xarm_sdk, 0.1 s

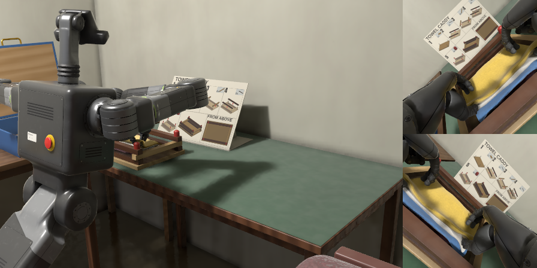R 400 103 847, 10 0 -100, 99 10 10, 33, tips 14 23 125, 23 71 125, 6 71 125, -10 40 66, -21 39 60. L 414 287 850, 10 -3 -99, -96 25 -10, 33, tips 15 -23 124, 23 -71 126, 6 -71 125, -10 -40 66, -22 -39 60. Base. Camera -666 -1139 1349, 73 62 -29, 64 -76 -3
right.set_servo_cartesian([399.7, 103.4, 846.6, 174.3, 0.4, 95.9])
right.set_gripper_position(294)
right.move_thumb(14.4, 22.7, 124.6)
right.move_index(23.4, 70.9, 125.3)
right.move_middle(6.3, 71.0, 125.1)
right.move_ring(-10.1, 40.4, 66.4)
right.move_little(-21.1, 38.9, 59.6)
left.set_servo_cartesian([413.8, 287.2, 849.8, -174.0, -0.2, -104.5])
left.set_gripper_position(289)
left.move_thumb(14.7, -23.3, 124.4)
left.move_index(23.4, -71.1, 125.6)
left.move_middle(6.4, -70.6, 125.2)
left.move_ring(-9.9, -40.4, 65.8)
left.move_little(-21.5, -39.2, 59.9)
base.move(0.0, 0.0, 0.0)

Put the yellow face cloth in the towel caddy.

right.set_servo_cartesian([399.6, 102.5, 857.6, 174.3, 0.4, 95.9])
right.set_gripper_position(326)
right.move_thumb(15.0, 21.6, 124.6)
right.move_index(23.4, 72.9, 125.3)
right.move_middle(6.3, 72.9, 125.1)
right.move_ring(-10.2, 40.4, 66.3)
right.move_little(-20.8, 38.8, 59.7)
left.set_servo_cartesian([413.4, 287.8, 860.0, -174.2, -0.2, -104.5])
left.set_gripper_position(328)
left.move_thumb(14.8, -20.3, 124.4)
left.move_index(23.4, -73.1, 125.6)
left.move_middle(6.4, -72.6, 125.2)
left.move_ring(-10.0, -39.7, 65.4)
left.move_little(-21.3, -39.2, 60.0)
base.move(0.0, -0.2, 0.0)
